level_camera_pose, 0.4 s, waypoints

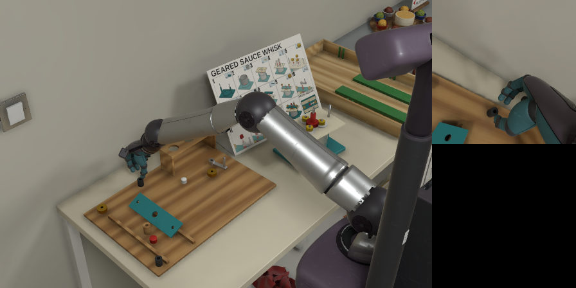R -255 1179 1371, 1 100 0, -63 0 78, 28, tips 15 25 124, 24 68 125, 6 68 125, -10 40 66, -22 39 59. Base. Camera 1248, -1 62 79, 100 1 0
R436795593501600500437500578028t500500500i500500500m500500500r500500500l500500500 B500500500

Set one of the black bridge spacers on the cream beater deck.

R436796593500600501437500578029i500501500
